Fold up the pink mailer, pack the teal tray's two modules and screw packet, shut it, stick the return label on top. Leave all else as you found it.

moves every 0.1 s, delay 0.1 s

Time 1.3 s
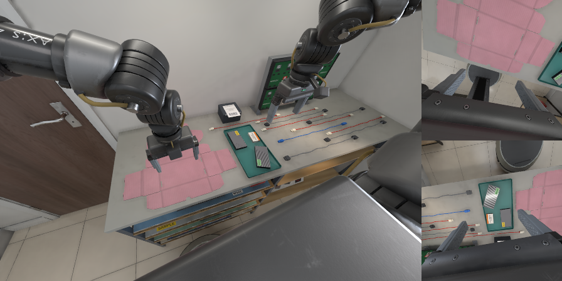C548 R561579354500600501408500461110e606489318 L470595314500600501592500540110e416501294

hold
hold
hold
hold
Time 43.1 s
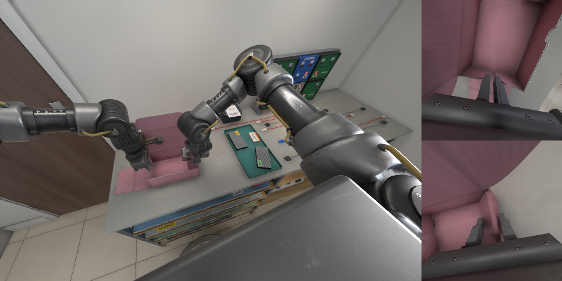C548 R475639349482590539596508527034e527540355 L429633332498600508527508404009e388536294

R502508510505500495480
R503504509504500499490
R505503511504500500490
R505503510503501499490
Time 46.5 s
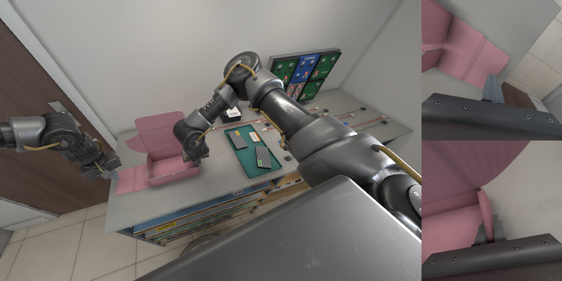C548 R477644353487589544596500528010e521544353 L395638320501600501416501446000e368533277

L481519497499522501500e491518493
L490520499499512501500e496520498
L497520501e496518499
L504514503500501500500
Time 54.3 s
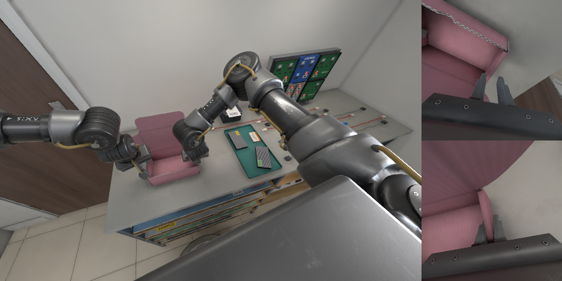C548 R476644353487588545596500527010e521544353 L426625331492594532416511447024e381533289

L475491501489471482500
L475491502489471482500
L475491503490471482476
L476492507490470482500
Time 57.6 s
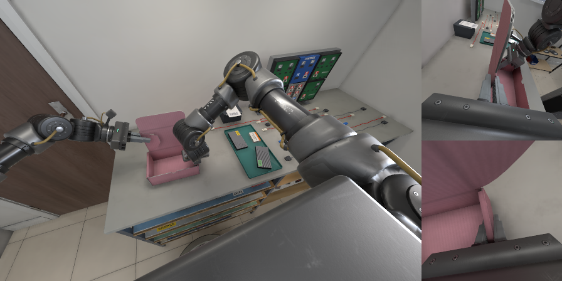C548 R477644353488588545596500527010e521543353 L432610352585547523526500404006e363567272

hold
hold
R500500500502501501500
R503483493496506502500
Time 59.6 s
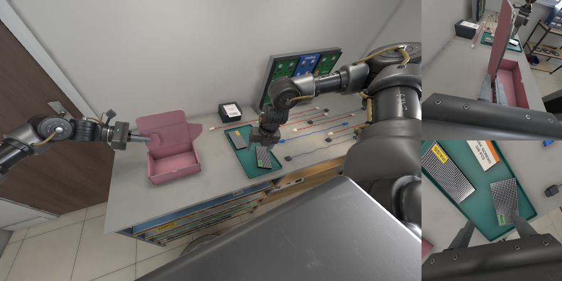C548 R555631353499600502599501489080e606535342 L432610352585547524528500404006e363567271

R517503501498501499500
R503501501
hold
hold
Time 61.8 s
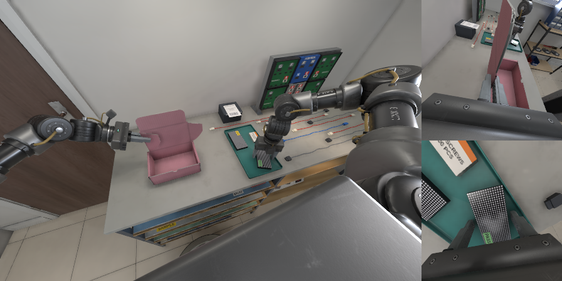C548 R562646354500600500599500489080e612546339 L432610352585547524528500404006e363567271

R500500499500500500478
hold
hold
R500500500
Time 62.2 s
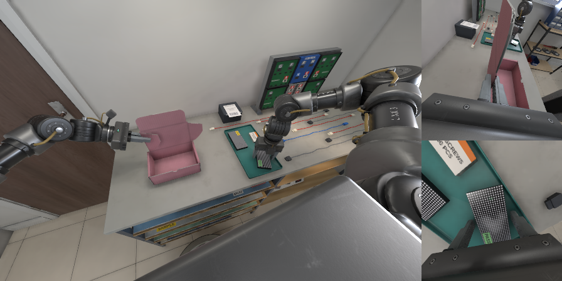C548 R562646353500600500599500489073e612546339 L432610352585547524528500404006e363567271

hold
hold
R500500500500500500493
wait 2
R500480500
R499459500
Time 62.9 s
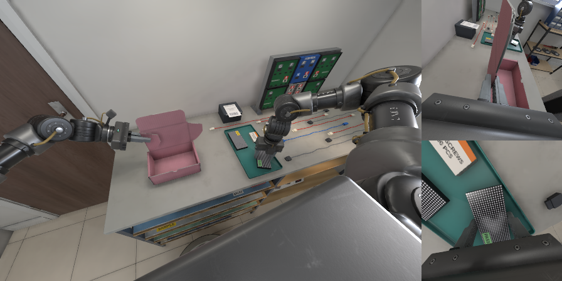C548 R562646353500600500599500489063e612546339 L432610352585547524528500404006e363567271

R492448500
R483453499500502500500
R471467499499511500500
R459481500499522500500
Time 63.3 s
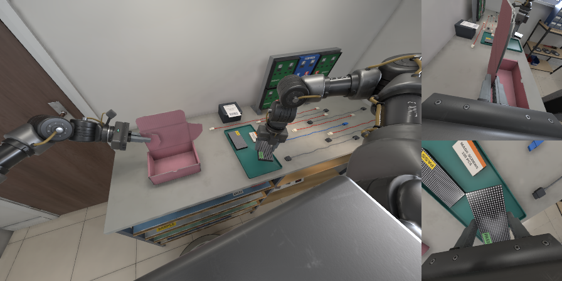C548 R558627354500600501599501486063e613538338 L432610352585547525528500404006e363567271

R447491500500528499500
R438495499500530500500
R432496498500530500500e434490529
R431496498500531500500e429483523
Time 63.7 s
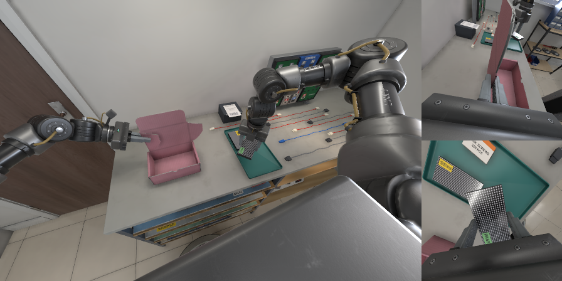C548 R536624353500600500587500450063e595534348 L432610352585547524528500404006e363567271

R431496498500532500500e428483517
R432496497500532501500e433491511
R432496495500528501500e435497507
R432497493500522501500e434500503
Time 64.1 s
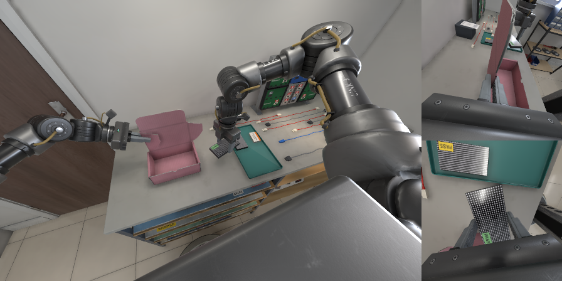C548 R509622352500600500558500419063e567528356 L432610352585547525528500404006e363567271

R433498490500514500500
R433498487500509500500
R433498485501507500500
R435499485501507501500
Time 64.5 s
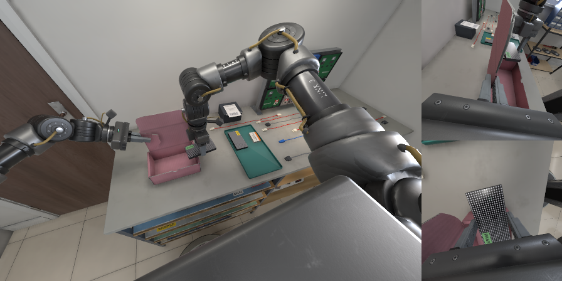C548 R481622347501600499541499409063e540529355 L432610352585547524528500404006e363567271

R435501485500507501500e439504481
R440505485500506501500
R460520490500504500500
R482536495
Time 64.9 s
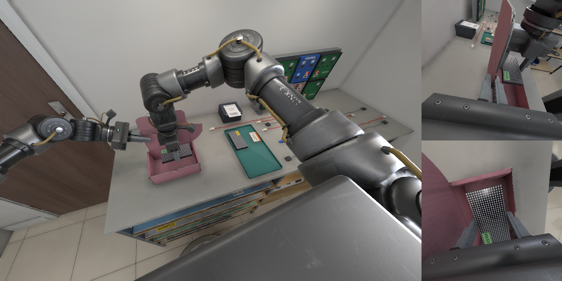C548 R456623341500600500533500406063e515531348 L432610352585547524528500404006e363567271

R497546500
R502545502
R502537501501500501500
R500526500
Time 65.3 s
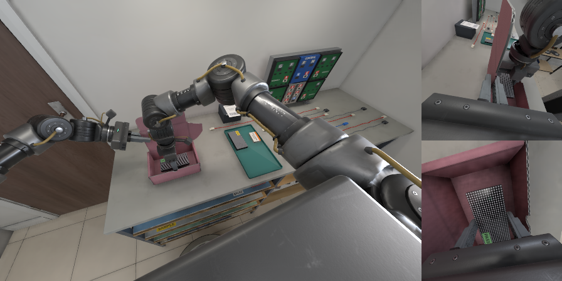C548 R454640341500600499532499405063e509543346 L432610352585547524528500404006e363567270

R500515499
R500509500500500500513
hold
hold
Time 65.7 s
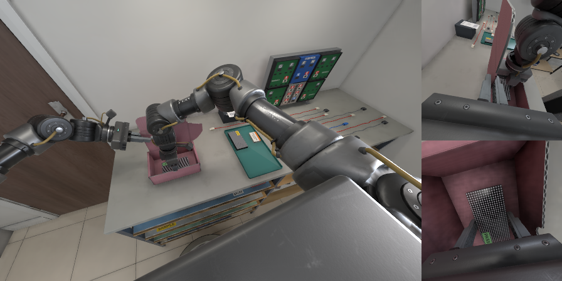C548 R454646341500600500532500405072e508549346 L432610352585547524528500404006e363567271

hold
hold
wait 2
R500475500e503479502
R501450500e507461502
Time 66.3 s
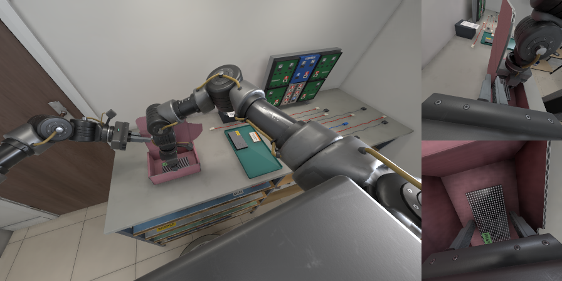C548 R454646341500600500532500405076e508549346 L432610352585547524528500404006e363567271

R507438502500499500500e514453503
R517445503500497500500
R536464509500492500500
R553485513500487500500
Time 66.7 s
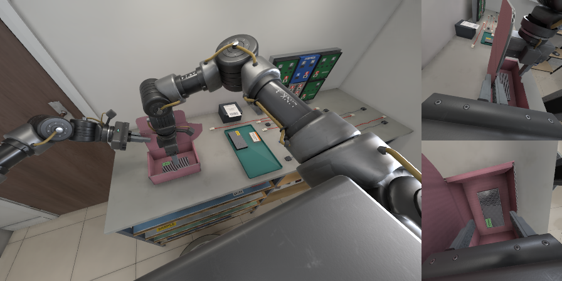C548 R458623342499600500535501406076e514533348 L432610352585547525528500404006e363567271

R564498515499484499500
R565501515499484499500
R564502517500484500500e559494510
R561503519500483500460
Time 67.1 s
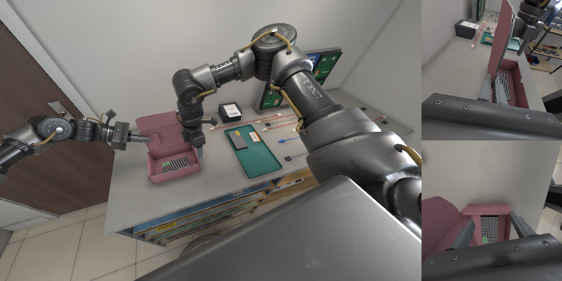C548 R483622348500600500554500416076e535529354 L432610352585547524528500404006e363567271

R555505521500479500460
R549506524500474499460
R544508527500469499460
R539509528500466500460e534502498
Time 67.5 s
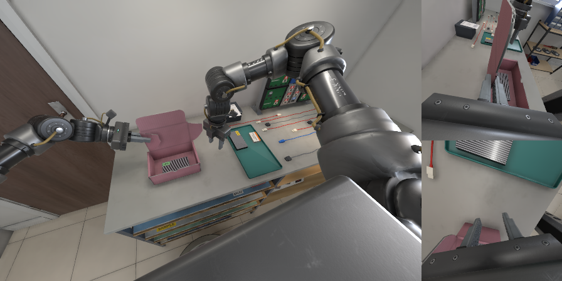C548 R504624357500600500578500437039e558528356 L432610352585547524528500404006e363567271

R536511529500464500468e528501497
R535511531500463500500e524502497
R535512532500464500500
R536511533501464500500e525510497
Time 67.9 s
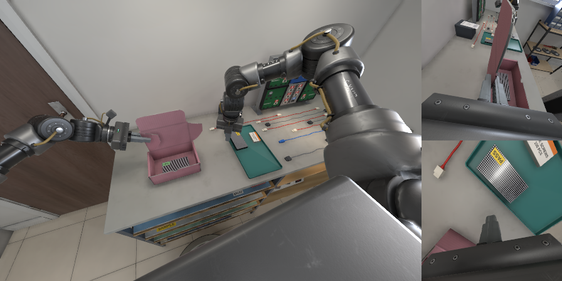C548 R519629369500600499598500481000e570529355 L432610352585547525528500404006e363568271

R535511531501465500500e522511497
R531510528500467500500e517512498
R520507519500478500500e511510499
R510503509501489500500e508508499
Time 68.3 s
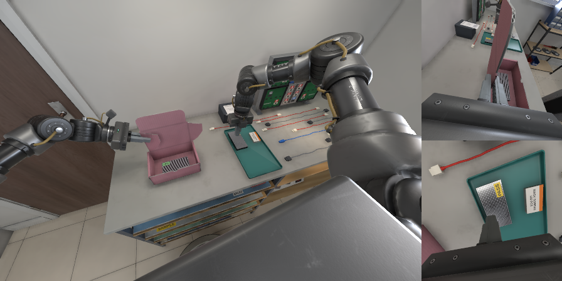C548 R532633381500600499596500527000e578533354 L432610352585547524528500404006e363568271

hold
hold
hold
hold
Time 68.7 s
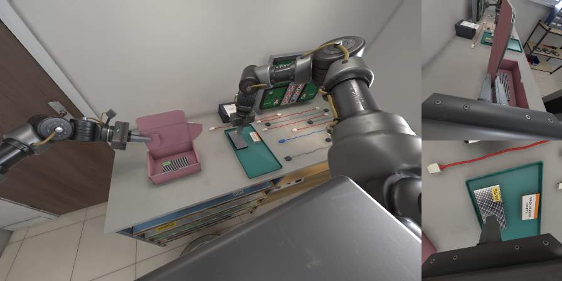C548 R533633383500600500595500532000e580535354 L432609352585547525528500404006e363567271

R500515500
R501529500
R502530499
R501520500
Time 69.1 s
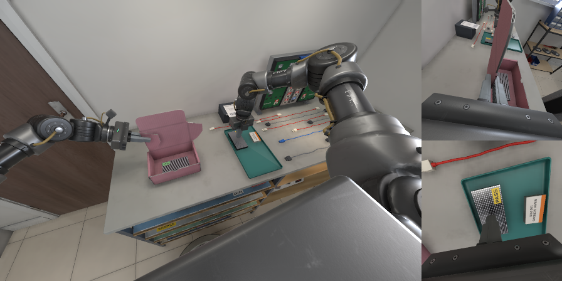C548 R534640383500600500595500532000e579539355 L432609352585547525528500404006e363567271

R500509500500500500500
R500503500
R505501502
R510501503
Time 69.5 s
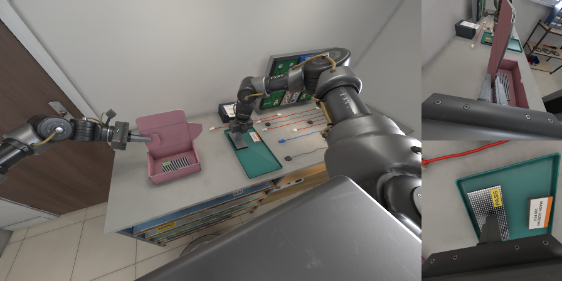C548 R534643383500600500595500532000e579542356 L432610352585547525528500404006e363567271

R509500503
R505498501
R501491500
R500483500500500500540
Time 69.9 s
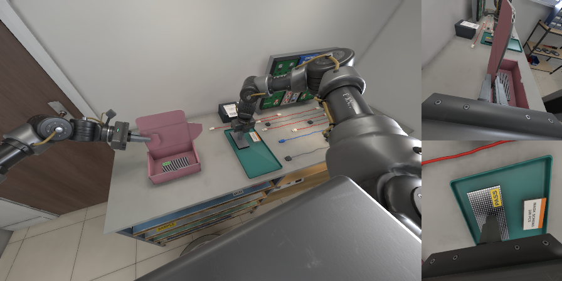C548 R537643383500600500595500532000e580542355 L432609352585547524528500404006e363567271

R500483500500500500540
R501487500500500500540
R501492500500500500540
R501493500500500500540
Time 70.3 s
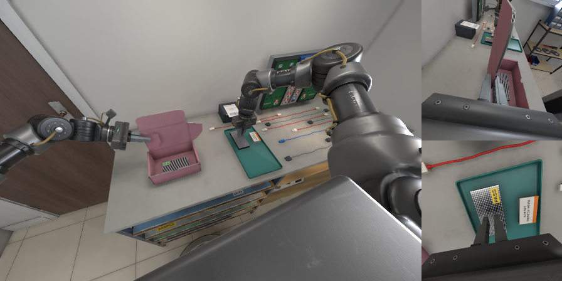C548 R537637384500600500595500532019e582538354 L432609352585547525528500404006e363567271

R500495500500500500540
R500497500500500500540
hold
hold
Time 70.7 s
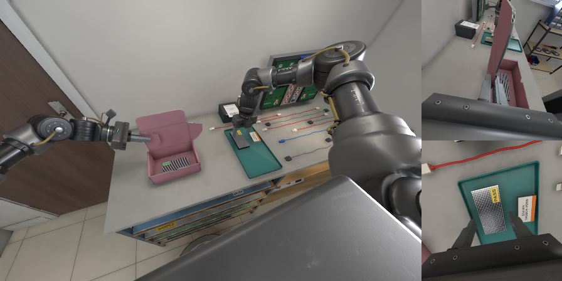C548 R537635384500600500595500532077e582537354 L432609352585547524528500404006e363567271

hold
R500510500
R500519500
R500522500
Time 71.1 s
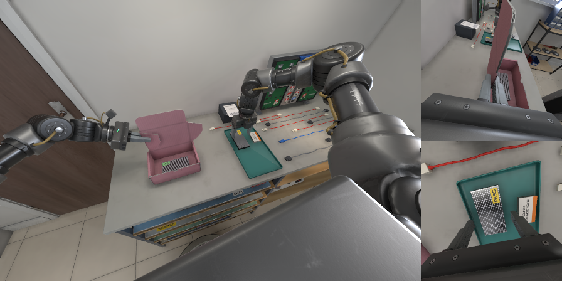C548 R537638384500600500595500532081e582538354 L432609352585547525528500404006e363567271

R499519499
R499515499
R500511500
R500505500
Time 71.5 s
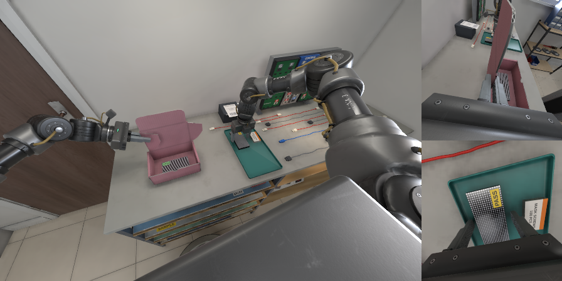C548 R537645383500600500595500532081e581543355 L432609352585547524528500404006e363567271

hold
hold
R500500500500501500477
hold
hold
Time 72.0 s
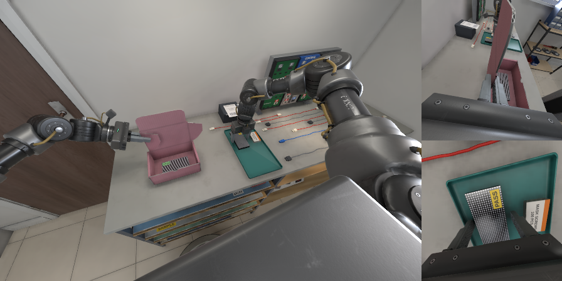C548 R537646383500600500595500531081e581544355 L432609352585547524528500404006e363567271

hold
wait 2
R500500500500499500493
hold
hold
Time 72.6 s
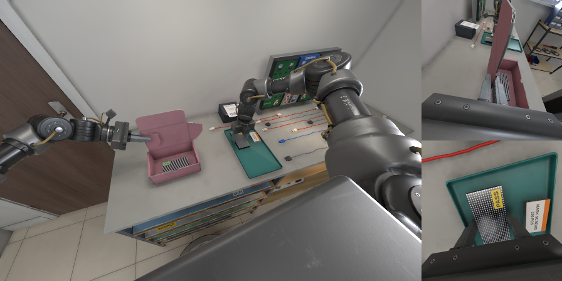C548 R537646384500600500595500531063e581544355 L432609352585547524528500404006e363567271

R500479500e503483498
R499458499
R494447494
R488453488499503499500
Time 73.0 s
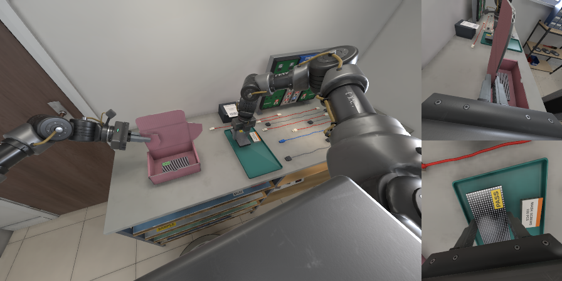C548 R537638383500600500595500532063e582538354 L432610352585547524528500404006e363567270

R483468486499514499500
R479482484500527500500
R474493478500535500500
R469496473500537500500e482499505
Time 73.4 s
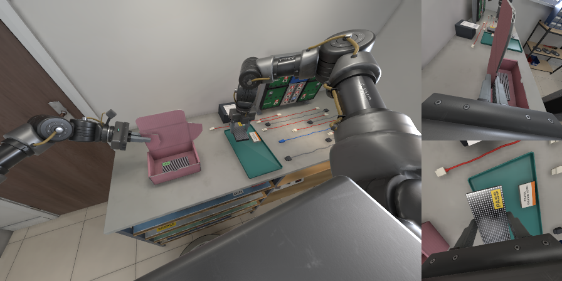C548 R531625378500600500599500514063e581531353 L432610352585547524528500404006e363567271

R465497470499538500500e476500506
R463496469500539500500e473499506
R463496469500539500500e469493504
R463496471500539500500e465490503
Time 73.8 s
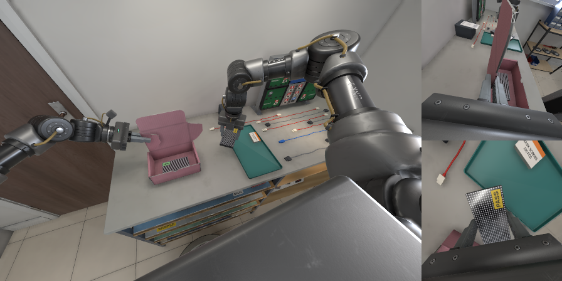C548 R517624367500600500593500463063e573532355 L432610352585547524528500404006e363568271

R463497473499538500500e465496503
R459497475499537501500e464502503
R450498475500528501500e451498500
R442498476500518500500e439490495
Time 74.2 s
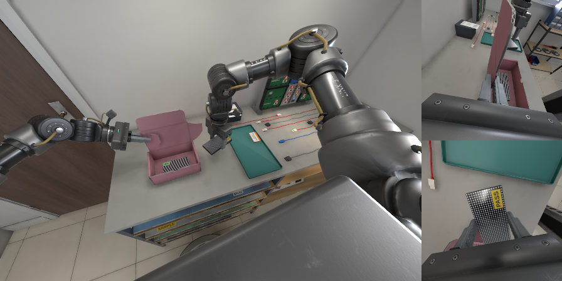C548 R502622356500600500561500421063e558530357 L432610352585547525528500404006e363567271

R435498478500512500500e433492491
R432498481500510500500e434499488
R432499482500509500500e435504484
R435501484500509501500e438508481
